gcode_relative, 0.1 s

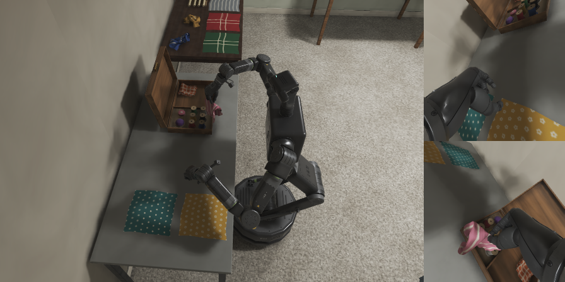R 405 -288 1031, 0 1 -100, 87 50 1, 0, tips 16 38 125, 17 51 125, 6 45 63, -11 43 56, -22 42 51. L 459 236 953, 0 0 -100, -71 71 0, 23, tips 15 -20 124, 15 -73 125, 6 -44 74, -9 -40 66, -21 -39 60. Base. Camera 286 1060 2336, 6 -62 -78, -100 -7 -2

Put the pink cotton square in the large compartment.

T1 G91 G1 X-2.1 Y-10.2 Z-0.2 A0.1 B0.0 C-1.8 S0.0
